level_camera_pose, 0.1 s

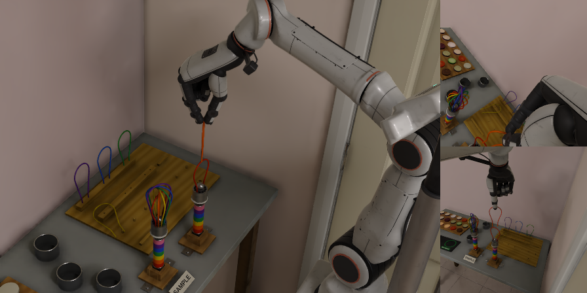R 22 988 1331, 6 100 0, -98 6 18, 0, tips 21 55 177, 23 75 179, 9 62 95, -14 59 84, -31 58 77. Base. Camera 1395, 4 63 78, 100 -6 0
R505747583506600500402506518000t500500500i500500500m500500500r500500500l500500500 B500500500

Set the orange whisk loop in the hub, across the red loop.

R505748582506600500402506520000t500506498i501494498m500499501l501500500
